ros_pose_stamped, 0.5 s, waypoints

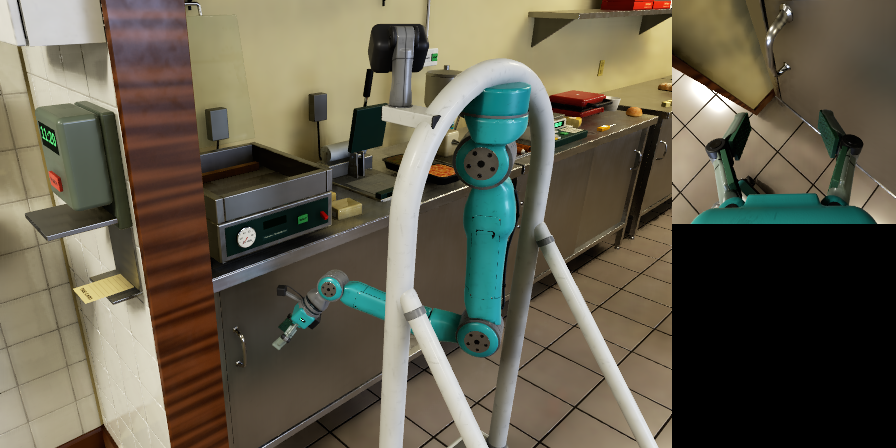R 733 266 682, 48 45 -75, 68 -73 0, 77. Camera -333 1002 1590, 69 -61 -40, -66 -75 0
pose: {position: {x: 0.7329, y: 0.2658, z: 0.6817}, orientation: {x: -0.871, y: -0.343, z: -0.326, w: 0.131}}
gripper: {position: 0.0766}

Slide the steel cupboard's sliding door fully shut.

pose: {position: {x: 0.7215, y: 0.2414, z: 0.6894}, orientation: {x: -0.872, y: -0.343, z: -0.325, w: 0.130}}
gripper: {position: 0.0764}
